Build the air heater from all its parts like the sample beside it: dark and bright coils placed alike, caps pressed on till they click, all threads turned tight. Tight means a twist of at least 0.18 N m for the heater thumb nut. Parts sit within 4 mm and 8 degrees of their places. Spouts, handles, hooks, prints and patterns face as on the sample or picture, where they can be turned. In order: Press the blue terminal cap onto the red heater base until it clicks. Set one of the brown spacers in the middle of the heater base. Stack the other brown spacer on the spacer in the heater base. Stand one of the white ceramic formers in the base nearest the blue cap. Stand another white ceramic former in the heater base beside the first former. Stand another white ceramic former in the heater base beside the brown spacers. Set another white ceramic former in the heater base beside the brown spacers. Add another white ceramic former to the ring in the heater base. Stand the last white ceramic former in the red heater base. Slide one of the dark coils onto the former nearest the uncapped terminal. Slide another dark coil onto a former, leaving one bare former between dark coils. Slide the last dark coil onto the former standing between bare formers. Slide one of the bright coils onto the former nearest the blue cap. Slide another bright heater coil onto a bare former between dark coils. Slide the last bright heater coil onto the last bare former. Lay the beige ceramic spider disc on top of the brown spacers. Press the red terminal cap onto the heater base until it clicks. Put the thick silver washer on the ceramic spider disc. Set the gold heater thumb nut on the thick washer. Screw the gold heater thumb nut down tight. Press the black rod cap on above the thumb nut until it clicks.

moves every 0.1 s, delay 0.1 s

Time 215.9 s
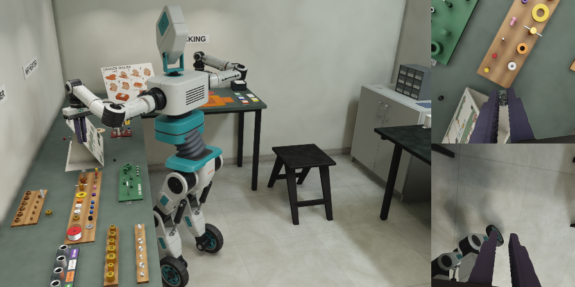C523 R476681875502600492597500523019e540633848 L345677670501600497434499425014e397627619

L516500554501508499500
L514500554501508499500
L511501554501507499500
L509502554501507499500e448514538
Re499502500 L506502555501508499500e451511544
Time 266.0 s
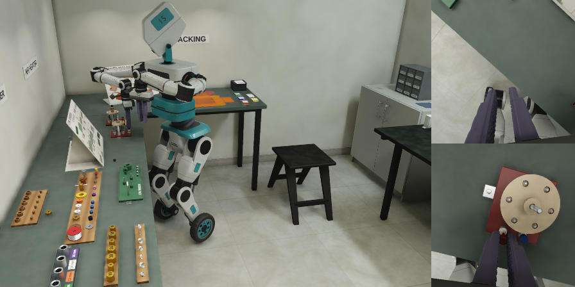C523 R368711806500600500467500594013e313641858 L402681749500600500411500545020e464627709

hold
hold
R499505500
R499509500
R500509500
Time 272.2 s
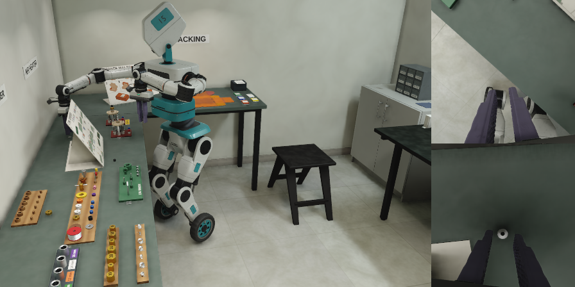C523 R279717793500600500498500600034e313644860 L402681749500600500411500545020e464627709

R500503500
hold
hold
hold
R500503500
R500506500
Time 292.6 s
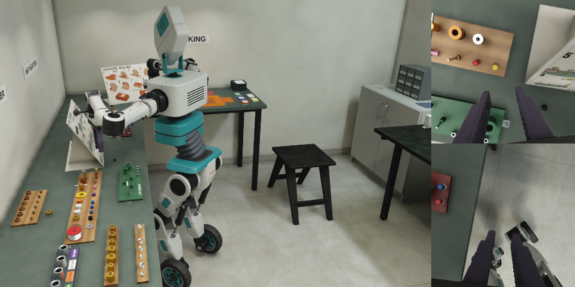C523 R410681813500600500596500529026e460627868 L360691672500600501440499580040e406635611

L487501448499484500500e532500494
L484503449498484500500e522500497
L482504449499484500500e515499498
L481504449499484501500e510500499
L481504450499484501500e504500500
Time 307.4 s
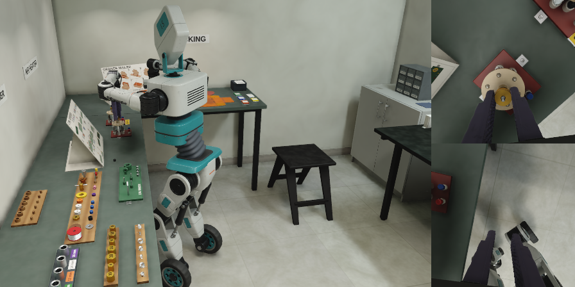C523 R410681813500600500596500529026e460627868 L351697807500600500559500581025e360633733

L500500500500544500500
L500501500500534500510
L500501500500519500506
hold
hold
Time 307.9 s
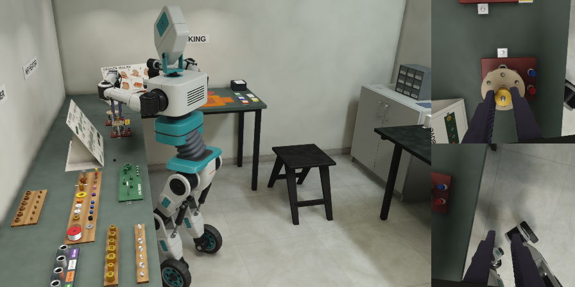C523 R410681813500600500596500529026e460627868 L351697807500600500595500532025e360633733

hold
hold
L500499500500498500500
L499499500500486500500
L499500500500473500500
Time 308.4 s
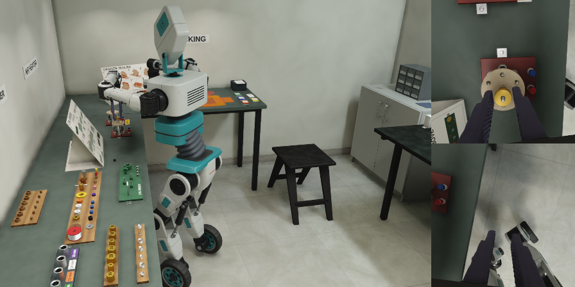C523 R410681813500600500596500529026e460627868 L351698807500600500595500532031e360633733

L500500500500460500500
L501500500500451500500
L500500500500448500500
L500500500500448500500
L500500500500447500500
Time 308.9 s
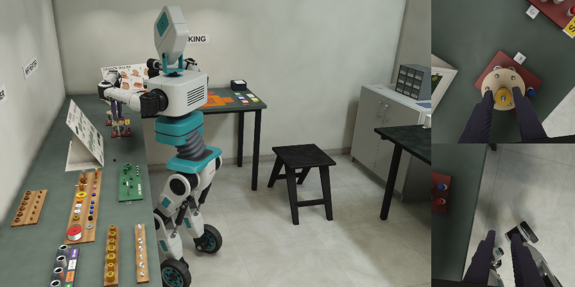C523 R410681813500600500596500529026e460627868 L351698807500600500545500589031e360633733

L500500500500447500500
L500500500500447500500
L500500500500447500500
L500500500500447500500
L500500500500448500500
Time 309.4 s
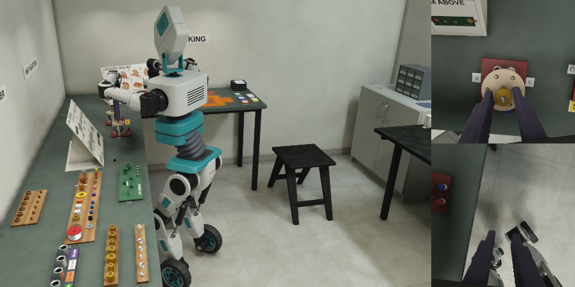C523 R410681813500600500596500529026e460627868 L351698807500600500448500585031e360632733

L500500500500448500500
L500500500501447500500
L500500500501447500500
L500500500500447500500
L500500500500447500500
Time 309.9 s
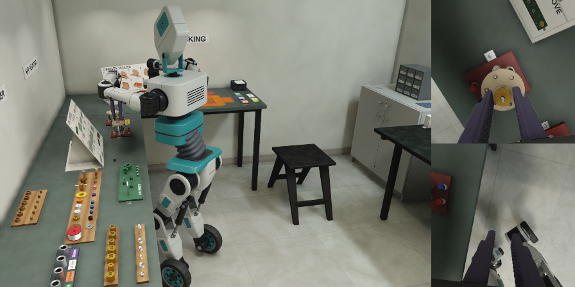C523 R410681813500600500596500529026e460627868 L351698807500600500400500501031e360632733

L500500500500447500500
L500500500500447500500
L500500500500447500500
L500500500500448500500
L500500500500448500500
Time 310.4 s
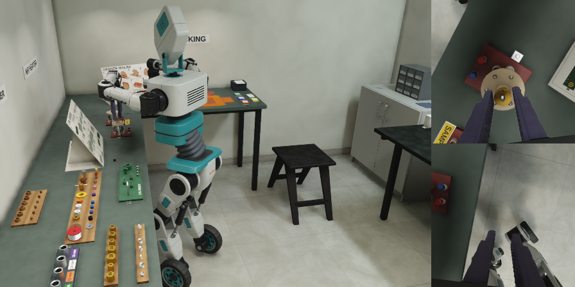C523 R410681813500600500596500529026e460627868 L351698807500600500447500415031e360632733

L500500500500447500500e500504501
L500500500500447500500
L500500500500447500500
L500500500500447500500
L500500500500447500500
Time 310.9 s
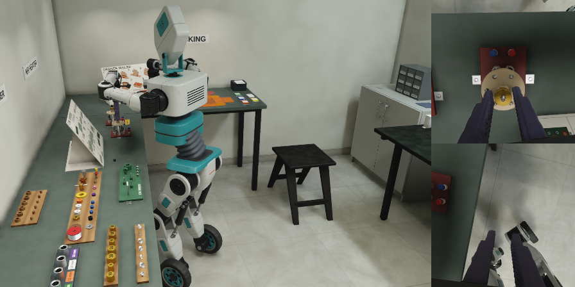C523 R410681813500600500596500529026e460627868 L351697807500600500543500410031e360633733

L500500500500449500500
L500500500500456499500
L500500500500467499500
L500500499500482500500
L500500500499494500500
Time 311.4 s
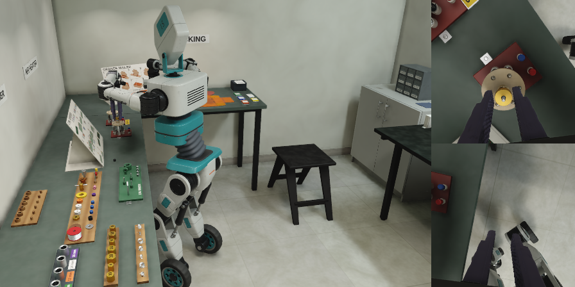C523 R410681813500600500596500529026e460627868 L351697807500600500597500475031e360632733

L500500500
L501500500500500500488
hold
hold
hold
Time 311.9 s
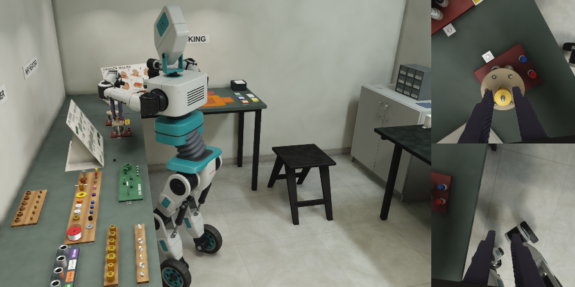C523 R410681813500600500596500529026e460627868 L351697807500600500598500480031e360632733

hold
hold
L500500500500500500493
L500500500500500500504
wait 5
L500500500500514500500
L500500500500529500500
L500500500500540500500
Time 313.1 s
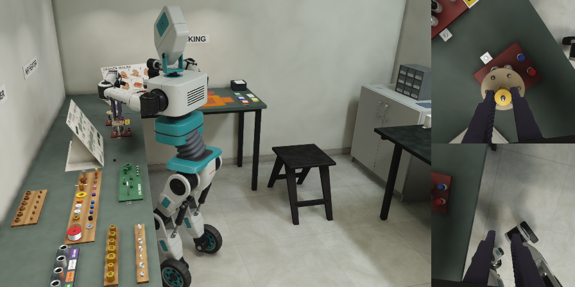C523 R410681813500600500596500529026e460627868 L351697807500600500594500465025e360632733

L500500500500548500500
L500500500500552500500
L500500500500553500500
L500500500500553500500
L500500500500553500500
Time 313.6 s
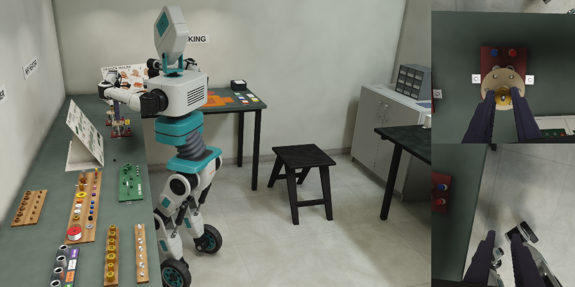C523 R410681813500600500596500529026e460627868 L351698807500600500528500404025e360632733

L500500500500553500500
L500500500500553500500
L500500500500553500500
L500500499500553500500
L500500499500553500500
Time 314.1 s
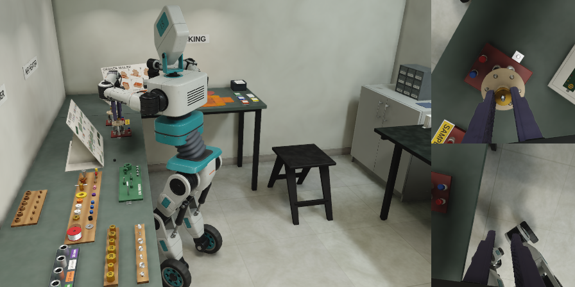C523 R410681813500600500596500529026e460627868 L351698808500600500433500426025e360633733

L500500499500552500500
L500501499500552499500
L500501499500553499500
L500501499500553500500
L500501499500553500500
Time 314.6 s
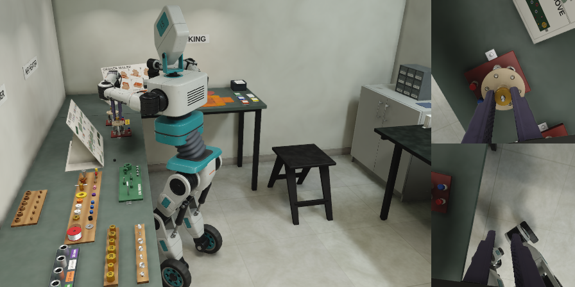C523 R410681813500600500596500529026e460627868 L351698808500600500402500518025e360633733

L499501499500553500500
L499501499500553500500
L499501499500553500500
L499501499500553500500
L499501499500552500500
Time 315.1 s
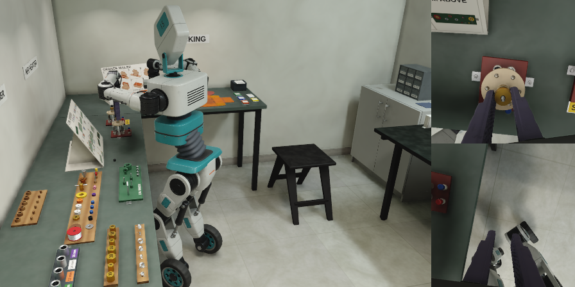C523 R410681813500600500596500529026e460627868 L351698807500600500464500593025e360633733

L499501500500552500500
L499501500500553500500
L499501500500553500500
L499501500500553500500
L499501500500551500500
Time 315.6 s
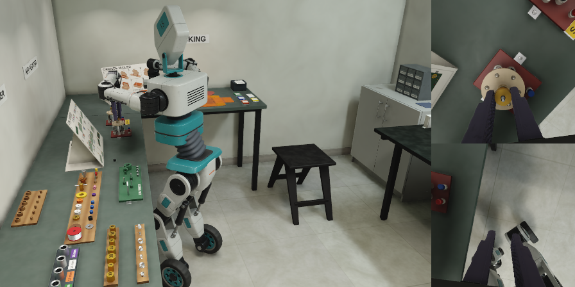C523 R410681813500600500596500529026e460627868 L351698807500600500567500574025e360633733

L499501500500544500500
L499501500500534500510
L499501500500519500506
hold
hold
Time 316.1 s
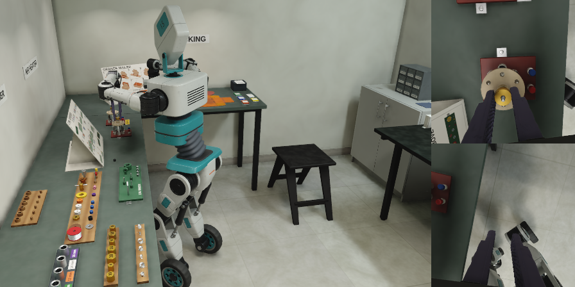C523 R410681813500600500596500529026e460627868 L351698807500600500595500531031e360633733

L501500500500497500500
L501499500500486500500
L500499501500473500500
L500500501500460500500
L501500500500452500500
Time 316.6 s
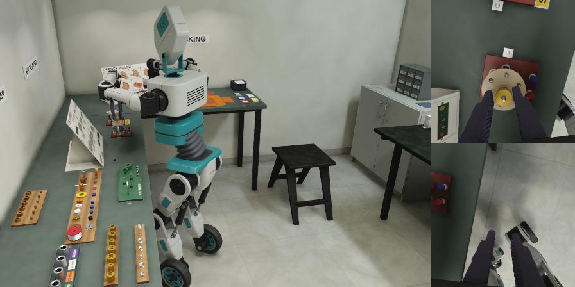C523 R410681813500600500596500529026e460627868 L351698807500600500582500557031e360633733

L500500500500448500500
L500500500500447500500
L500500500500447500500
L500500500500447500500
L500500500500447500500
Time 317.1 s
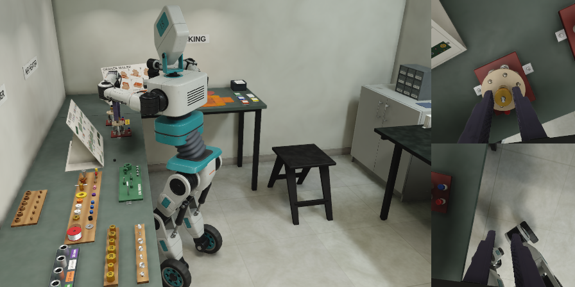C523 R410681813500600500596500529026e460627868 L351698807500600500486500599031e360633733

L500500500500447500500
L500500500500448500500
L500500500500448500500
L500500500500447500500
L500500500500447500500
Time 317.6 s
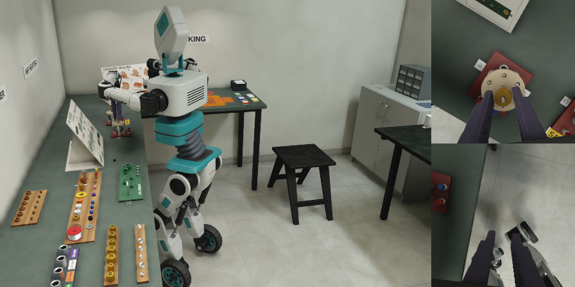C523 R410681813500600500596500529026e460627868 L351698807500600500413500550031e360632733

L500500500500447500500
L500500500500447500500
L500500500500447500500
L500500500500447500500
L500500500500447500500
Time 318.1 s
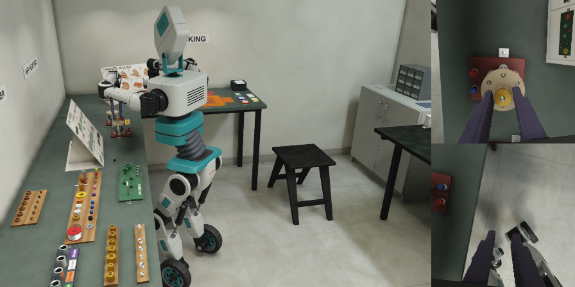C523 R410681813500600500596500529026e460627868 L351698807500600500412500452031e360632733

L500500500500447500500
L500500500500448500500
L500500500500448500500
L500500500500447500500e500502501
L500500500500447500500
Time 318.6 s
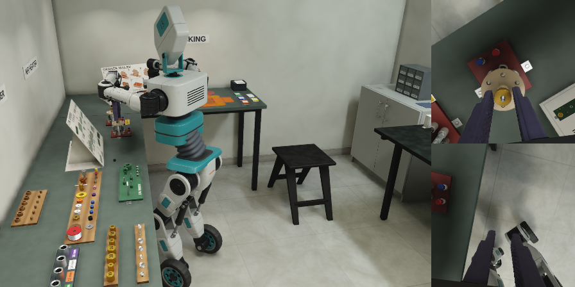C523 R410681813500600500596500529026e460627868 L351698807500600500494500400031e360632733

L500500500500447500500
L500500500499447500500
L500500500499447500500
L500500500500449500500
L500500500500456500500
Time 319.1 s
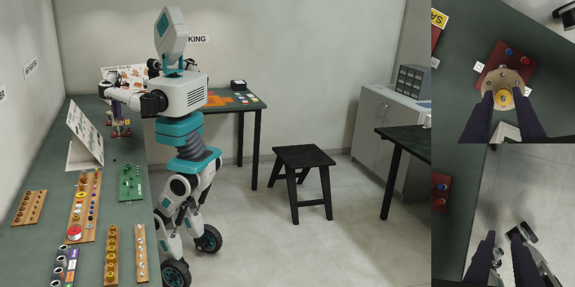C523 R410681813500600500596500529026e460628868 L351698807500600500581500442031e361632733

L500500500500466500500
L500500500500482500500
L500500500500494500500
hold
L500500500500500500488
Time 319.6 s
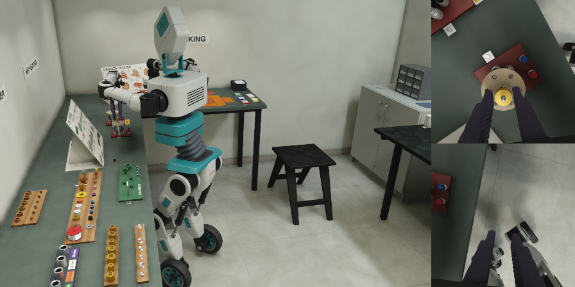C523 R410681813500600500596500529026e460628868 L351698807500600500598500480031e360632733

hold
hold
hold
hold
L500500500500500500493
L500500500500500500504
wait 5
L500500500500514500500
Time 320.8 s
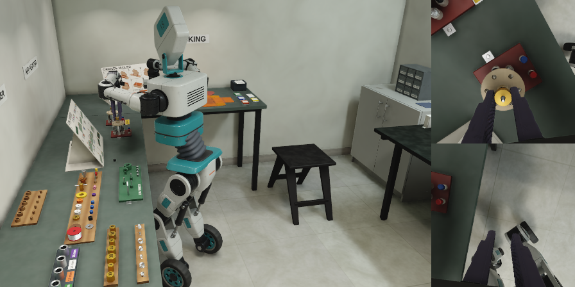C523 R410681813500600500596500529026e460628868 L351698807500600500598500480025e360632733

L500500500500529500500
L500500500500540500500
L500500500500548500500
L500500500500552500500
L500500500500553500500
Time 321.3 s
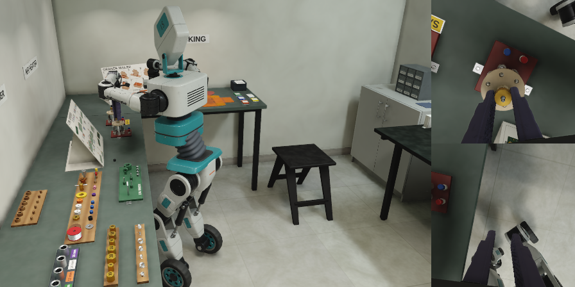C523 R410681813500600500596500529026e460628868 L351698807500600500564500423025e360632733

L500500500500553500500
L500500500500553500500
L500500500500553500500
L500500500500553500500
L500500500500553500500
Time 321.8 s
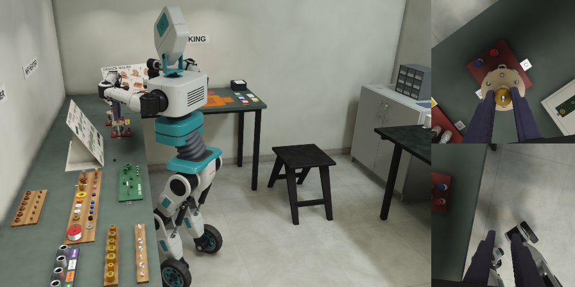C523 R410681813500600500596500529026e460628868 L351698807500600500468500405025e360632733

L500500500500553500500
L500500499500553500500
L500500499500553500500
L500500499500553500500
L500500499500553500500
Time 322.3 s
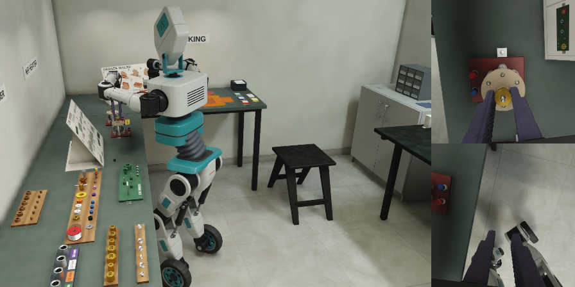C523 R410681813500600500596500529026e460628868 L351698808500600500403500478025e360633733

L500500499500553500500
L500500499500553500500
L500500499500553500500
L499500499500552500500
L499500499500552500500
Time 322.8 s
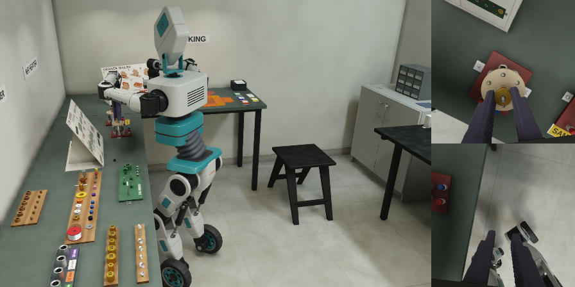C523 R410681813500600500596500529026e460628868 L351698807500600500437500578025e360633733

L499500499500553500500
L499500500500553500500
L499500500500553500500
L499500500500553500500
L499500500500553500500
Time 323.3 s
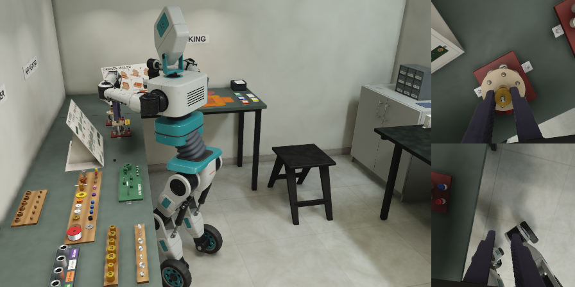C523 R410681813500600500596500529026e460628868 L351698807500600500523500597025e360633733

L499500500500553500500
L499500500500551500500
L499500500500543500500
L499500500500533500510
L499500500500519500506
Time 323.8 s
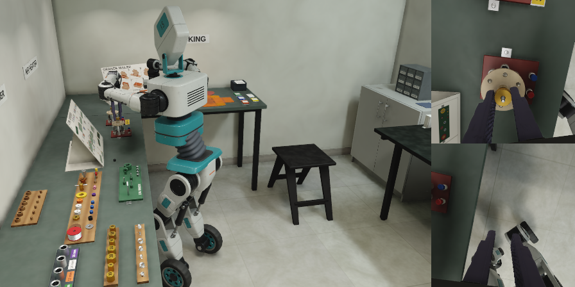C523 R410681813500600500596500529026e460628868 L351698807500600500591500541025e360633733

hold
hold
L501500500500498500500
L501500500500487500500
L500500500500473500500
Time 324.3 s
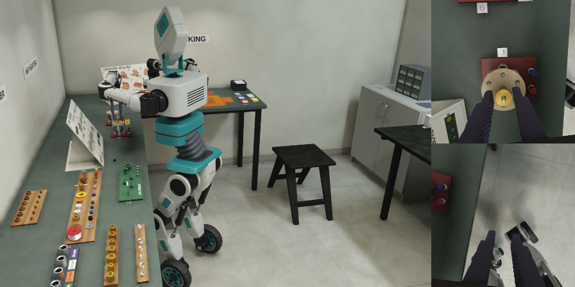C523 R410681813500600500596500529026e460628868 L351698807500600500594500535031e360633733

L500500500500460500500
L500500500500451500500
L500500500500448500500
L500500500500447500500
L500500500500447500500
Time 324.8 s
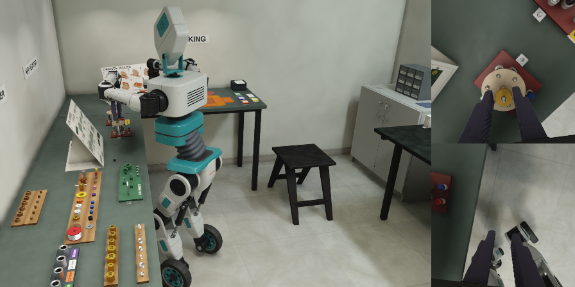C523 R410681813500600500596500529026e460628868 L351698807500600500536500593031e360633733

L500500500500447500500
L500500500500447500500
L500500500500447500500
L500500500500447500500
L500500500500447500500
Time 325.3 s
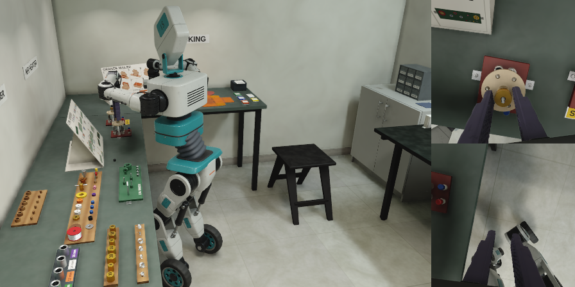C523 R410681813500600500596500529026e460628868 L351698807500600500432500573031e360633733

L500500500500448500500
L500500500500448500500
L500500500500447500500
L500500500500447500500
L500500500500447500500
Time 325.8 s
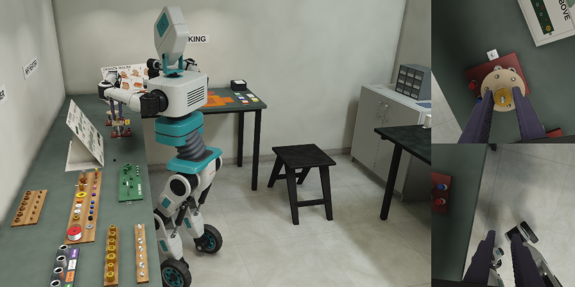C523 R410681813500600500596500529026e460628868 L351698807500600500400500491031e360633733

L500500500500447500500
L500500500500447500500
L500500500500447500500
L500500500500447500500e499503500
L500500500500447500500
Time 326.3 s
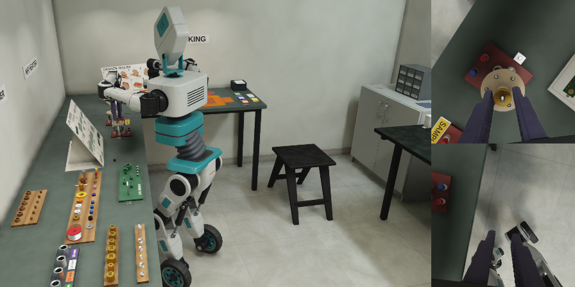C523 R410681813500600500596500529026e460628868 L351698807500600500455500411031e360632733

L500501500499447500500
L500501500499448500500
L500499500500448500500
L500499500500447500500
L500500500500447500500
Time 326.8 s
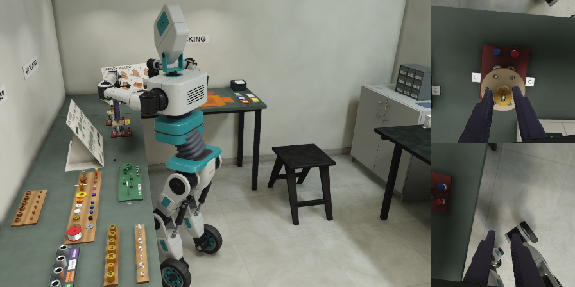C523 R410681813500600500596500529026e460627868 L351698807500600500552500415031e360633733

L500500500500449500500
L500500500500456500500
L500500500500466500500
L501500500500481500500
hold
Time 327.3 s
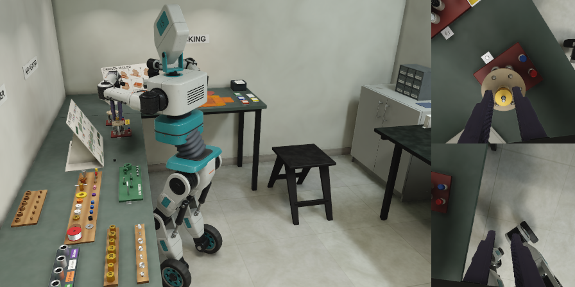C523 R410681813500600500596500529026e460627868 L351698807500600500598500479031e360633733

hold
L499500500500500500488
hold
L500500500
hold
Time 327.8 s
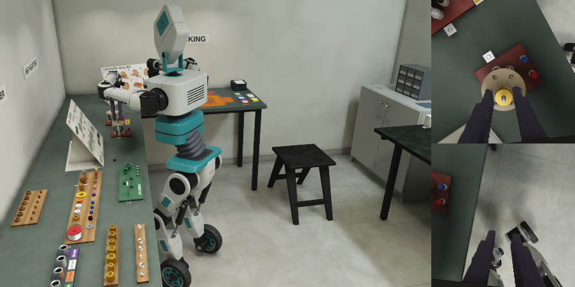C523 R410681813500600500596500529026e460627868 L351698807500600500598500480031e360633733

hold
hold
hold
L500500500500500500493
L500500500500500500504
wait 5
L500500500500514500500
L500500500500529500500
L500500500500540500500
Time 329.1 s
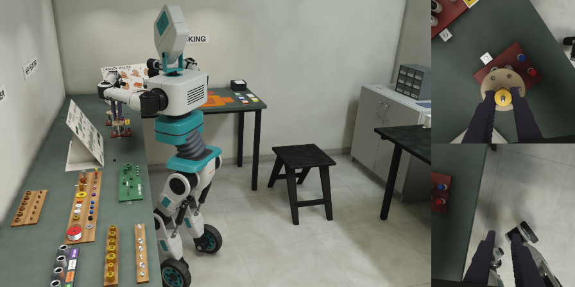C523 R410681813500600500596500529026e460627868 L351698807500600500594500466025e360633733

L500500500500548500500
L500500500500552500500
L500500500500553500500
L500500500500553500500
L500500500500553500500
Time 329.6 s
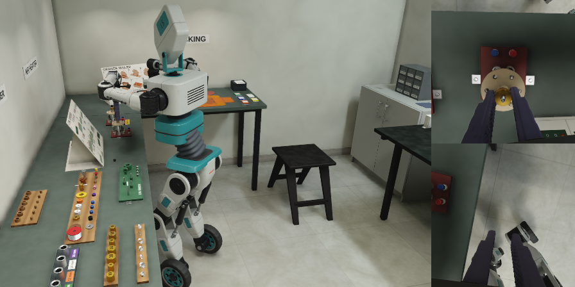C523 R410681813500600500596500529026e460627868 L351698807500600500528500404025e360633733

L500500500500553500500
L500500500500553500500
L500500500500553500500
L500500500500553500500
L500500499500553500500
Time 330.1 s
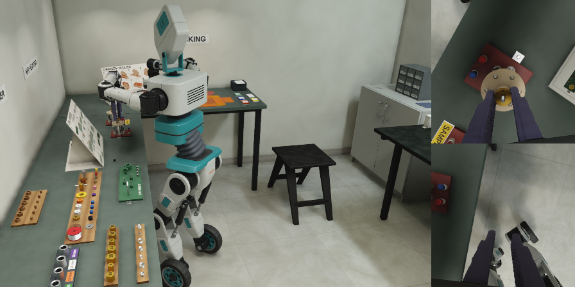C523 R410681813500600500596500529026e460627868 L351698807500600500433500426025e360633733

L500500499500553500500
L500500499500553500500
L500500499500553500500
L500500499500553500500
L500500499500553500500
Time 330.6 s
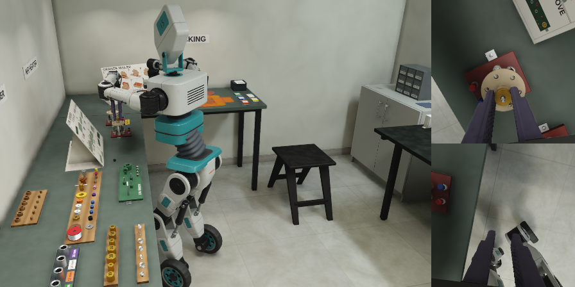C523 R410681813500600500596500529026e460627868 L351698807500600500404500528025e360633733

L500500499500553500500
L499500499500553500500
L499500499500553500500
L499500499500553500500
L499500500500552500500
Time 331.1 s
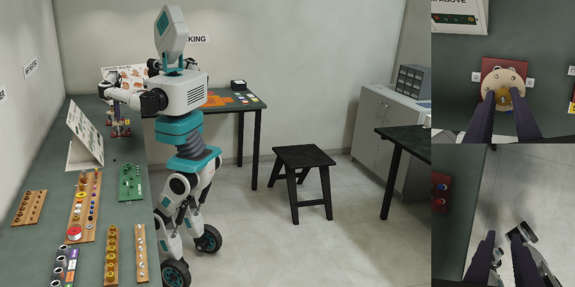C523 R410681813500600500596500529026e460627868 L351698807500600500464500593025e360633733

L499500500500552500500
L499500500500553500500
L499500500500553500500
L499500500500553500500
L499501500500552500500
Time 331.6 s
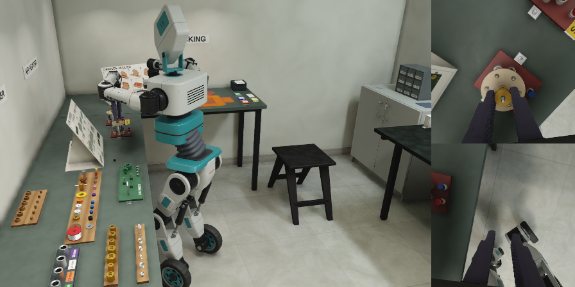C523 R410681813500600500596500529026e460627868 L351698807500600500568500574025e360633733

L499500500500544500500
L499500500500533500510
L499500500500519500506
hold
hold
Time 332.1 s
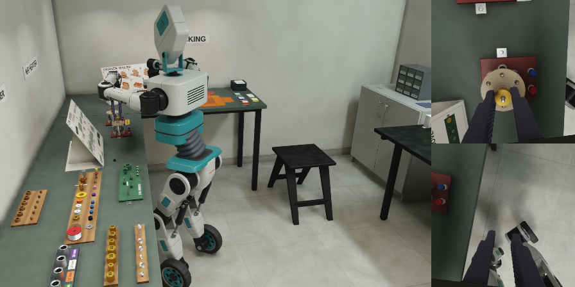C523 R410681813500600500596500529026e460627868 L351698807500600500595500530032e360633733

L501500500500497500500
L501500500500486500500
L500500500500473500500
L500500500500460500500
L501500500500451499500
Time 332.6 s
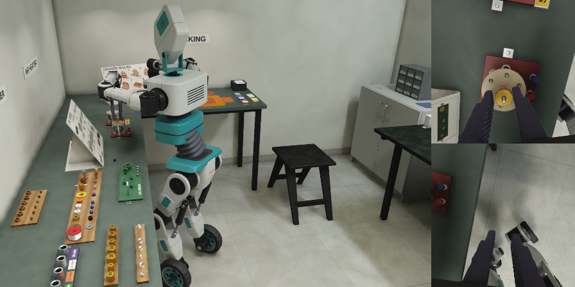C523 R410681813500600500596500529026e460627868 L351698807500600500582500557031e360633733

L501500500500448499500
L500500500500448500500
L500500500500447500500
L500500500500447500500
L499500500500447500500
